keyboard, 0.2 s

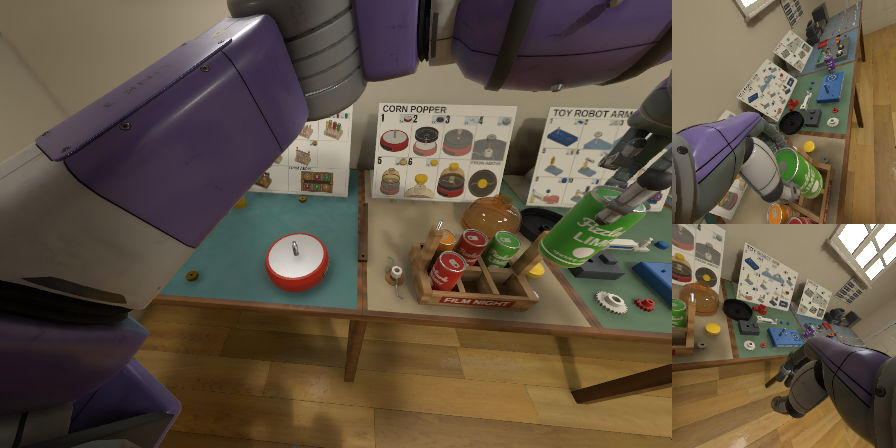R 498 213 -9, 0 100 0, 76 0 66, 22, tips 15 28 125, 23 65 125, 6 65 125, -10 40 66. L 333 166 210, -1 100 0, -76 -1 -65, 46, tips 15 -14 125, 24 -75 125, 6 -75 126, -10 -43 56. Base. Head 29 44. Camera 481, 0 69 72, 100 0 0

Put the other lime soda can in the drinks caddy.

L> d14 f34 w1 x15
